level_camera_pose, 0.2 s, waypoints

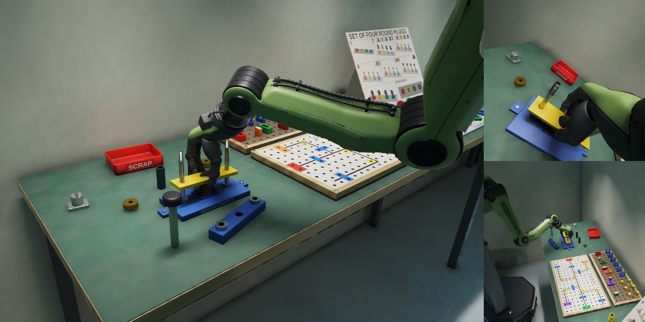R -65 357 693, 0 100 1, -63 -1 78, 30, tips 15 25 124, 24 69 125, 7 70 125, -10 42 56. Base. Camera 1174, 1 42 91, 100 -2 0
R484589423500600501437499578030t500500500i500500500m500500500r500500500 B500500500

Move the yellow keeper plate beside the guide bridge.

R484587423500600502437498577015t504534487i497481494m498485494r500500501
